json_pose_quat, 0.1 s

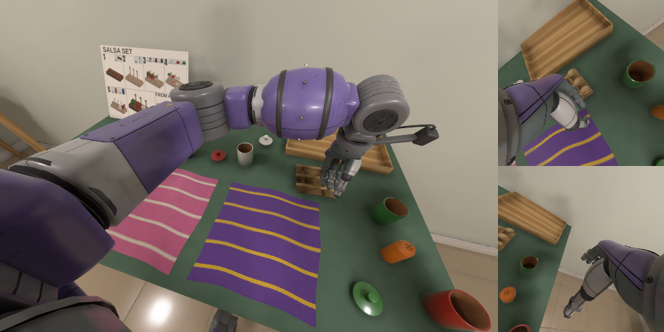R 476 -329 232, 0 0 -100, 100 0 0, 96, tips 15 -12 123, 21 106 124, 4 106 125, -13 107 122. L 483 -45 99, -44 -13 -89, -87 -17 46, 21, tips 15 -29 124, 21 -65 125, 4 -65 125, -12 -65 122. Base. Head 28 48. Camera 168 37 449, 59 31 -74, 47 -88 0
{"right": {"position": [0.476, -0.329, 0.232], "rotation": [0.001, -0.707, -0.707, 0.002], "gripper": 0.096, "thumb": [0.015, -0.012, 0.123], "index": [0.021, 0.106, 0.124], "middle": [0.004, 0.106, 0.125], "ring": [-0.013, 0.107, 0.122]}, "left": {"position": [0.483, -0.045, 0.099], "rotation": [0.195, 0.751, -0.616, -0.135], "gripper": 0.021, "thumb": [0.015, -0.029, 0.124], "index": [0.021, -0.065, 0.125], "middle": [0.004, -0.065, 0.125], "ring": [-0.012, -0.065, 0.122]}, "base": [0.000, 0.000, 0.000], "head": [0.490, 0.839]}

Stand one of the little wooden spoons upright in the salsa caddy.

{"right": {"position": [0.476, -0.330, 0.232], "rotation": [0.001, -0.707, -0.707, 0.001]}, "left": {"position": [0.491, -0.049, 0.093], "rotation": [0.114, 0.771, -0.612, -0.132]}}
